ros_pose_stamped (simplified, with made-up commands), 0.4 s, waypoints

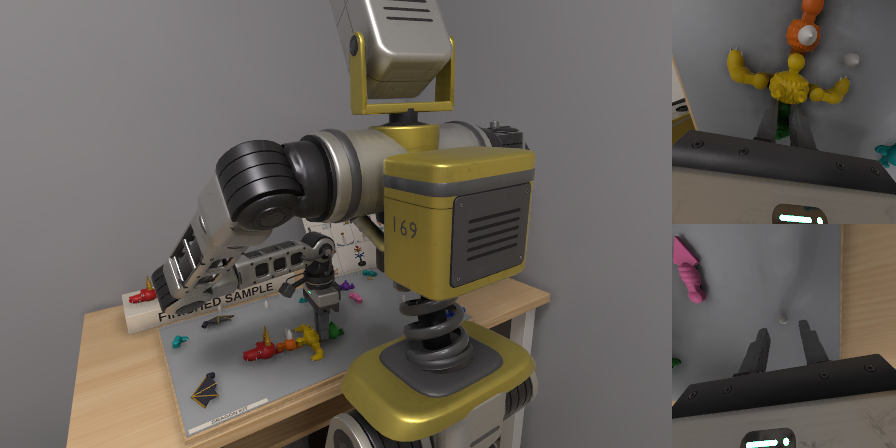R 333 -255 69, 0 0 -100, -1 -100 0, 39. L 299 22 33, 0 1 -100, 99 -13 0, 16. Base. Camera -405 377 516, 83 -48 -27, -51 -86 -4
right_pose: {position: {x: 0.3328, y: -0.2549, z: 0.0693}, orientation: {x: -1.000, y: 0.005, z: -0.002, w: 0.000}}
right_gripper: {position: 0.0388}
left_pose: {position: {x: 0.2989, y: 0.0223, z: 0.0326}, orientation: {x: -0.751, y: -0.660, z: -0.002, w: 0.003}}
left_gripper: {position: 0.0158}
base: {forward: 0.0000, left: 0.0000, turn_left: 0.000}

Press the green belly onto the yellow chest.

right_pose: {position: {x: 0.3325, y: -0.2541, z: 0.0695}, orientation: {x: -1.000, y: 0.005, z: -0.002, w: 0.000}}
left_pose: {position: {x: 0.2989, y: 0.0223, z: 0.0266}, orientation: {x: -0.747, y: -0.664, z: -0.002, w: 0.001}}
left_gripper: {position: 0.0000}
base: {forward: 0.0001, left: 0.0001, turn_left: 0.000}
